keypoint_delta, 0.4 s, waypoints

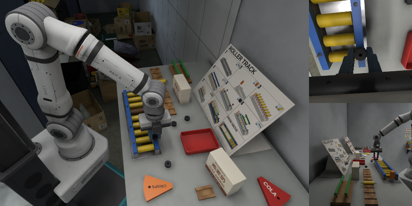R -4 617 454, 0 100 1, 98 0 22, 23. Base. Camera 683, -1 69 72, 100 1 0

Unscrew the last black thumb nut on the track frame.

R500500500529500478474500521 B500500500
